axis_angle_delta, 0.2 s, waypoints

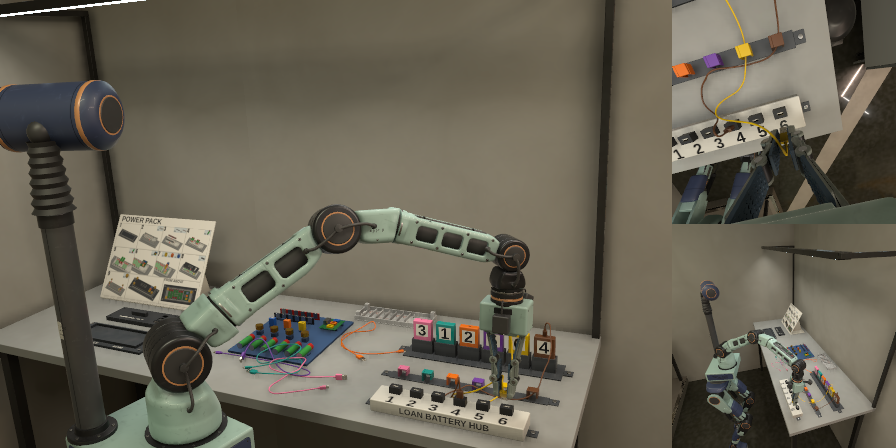R 536 -384 955, -8 -2 -100, 21 -98 0, 14. Base. Camera -607 -933 1644, 74 63 -26, 64 -77 -6

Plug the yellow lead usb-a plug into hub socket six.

gripper: 0.0
base: 0.0 0.0 0.0
